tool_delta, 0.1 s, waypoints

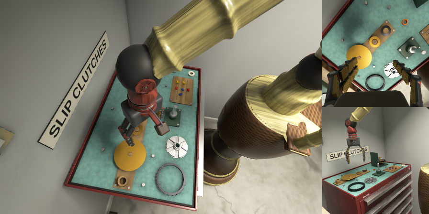R -20 470 195, 1 100 1, 78 -1 63, 104. Camera 609, 7 85 52, 100 -8 0

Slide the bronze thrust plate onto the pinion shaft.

R491439554502500522527
